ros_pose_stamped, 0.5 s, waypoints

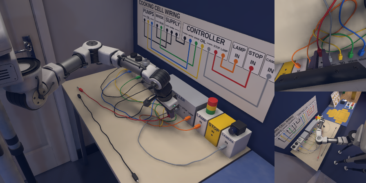R 777 -155 60, 34 0 -94, 2 100 0, 13. Base. Camera 237 -749 715, 43 71 -56, 86 -52 0
pose: {position: {x: 0.7770, y: -0.1547, z: 0.0597}, orientation: {x: 0.010, y: 0.985, z: 0.000, w: 0.171}}
gripper: {position: 0.0129}
base: {forward: 0.0000, left: 0.0000, turn_left: 0.000}

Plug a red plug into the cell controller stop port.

pose: {position: {x: 0.7901, y: -0.1543, z: 0.0549}, orientation: {x: 0.001, y: 0.985, z: 0.002, w: 0.173}}
gripper: {position: 0.0000}
base: {forward: 0.0001, left: 0.0000, turn_left: 0.000}
